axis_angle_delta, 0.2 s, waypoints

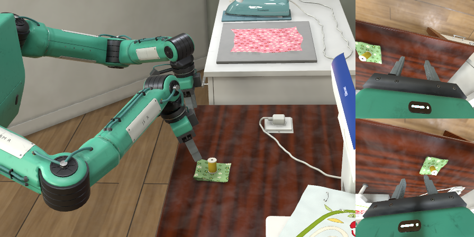R 665 -38 134, 32 12 -94, -34 94 0, 50. L 629 258 111, 14 0 -99, -2 100 0, 55. Camera 848 -1394 949, -14 88 -46, 99 13 -7

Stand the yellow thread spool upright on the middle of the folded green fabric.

right position: -1.0 -2.8 -0.1; rotation: -0.18 0.89 -0.42 0.7; gripper: 4.9
left position: 0.0 0.0 0.0; rotation: 0.95 0.03 -0.31 0.1
